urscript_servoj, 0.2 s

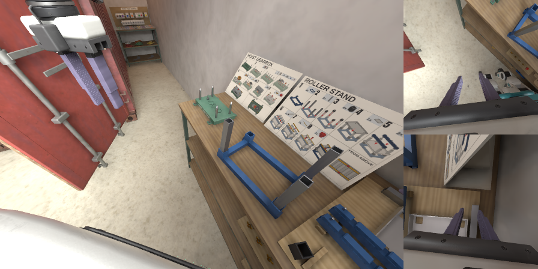R joints 83 66 -87 47 -78 81 -57, 506 -592 85, 14 15 -98, 60 -80 -4, 42. L joints 126 65 -93 104 -67 114 -137, 380 340 339, 0 0 -100, 0 -100 0, 50. Torso joints 395. Base. Head 15 45. Camera 148 21 526, 68 19 -71, 27 -96 0
servoj([1.4475, 1.1528, -1.5221, 0.8248, -1.3690, 1.4077, -0.9958]) # right
rq_move(172) # right
servoj([2.2028, 1.1343, -1.6287, 1.8124, -1.1644, 1.9928, -2.3827]) # left
rq_move(155) # left
set_torso([0.395])
set_base([0.000, 0.000, 0.0000])
set_head([0.2696, 0.7903])

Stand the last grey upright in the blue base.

servoj([1.4119, 1.1319, -1.5123, 0.7496, -1.3530, 1.3667, -1.1152]) # right
set_base([0.000, 0.000, -0.0002])
